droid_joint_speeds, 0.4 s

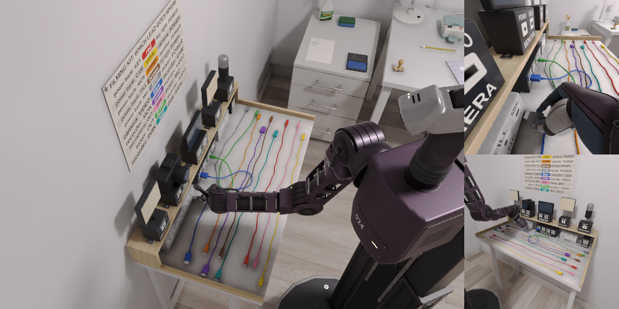R joints 4 11 24 75 -32 -70 139, 375 -476 825, 53 -34 -78, -74 -64 -23, 5, tips 9 26 105, 13 49 106, 5 38 53, -8 36 47, -18 35 43. Torso joints 823. Base. Camera 555 289 2048, -22 -58 -78, -93 36 0

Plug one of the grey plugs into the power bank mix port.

[-0.01, 0.01, -0.01, 0.02, 0.02, 0.00, -0.01, 1.00, -0.006, 0.001, -0.001, 0.000, 0.000, 0.000, 0.000, 0.000, 0.000, 0.000, 0.000, 0.000, 0.000, 0.000, 0.000, 0.000, 0.000, 0.000, 0.000]
